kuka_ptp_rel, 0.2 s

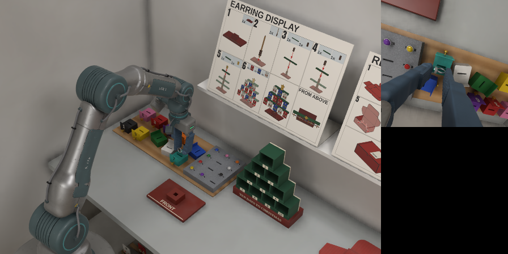R joints -7 27 98 2 53 5, 584 75 61, 2 3 -100, -2 100 3, 27. Torso joints 26. Base. Camera -416 -935 1277, 57 54 -62, 69 -72 0

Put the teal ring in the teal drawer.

PTP_REL {A1 0.30, A2 0.63, A3 0.26, A4 0.88, A5 -0.90, A6 -0.34}
GRIP(22.4)
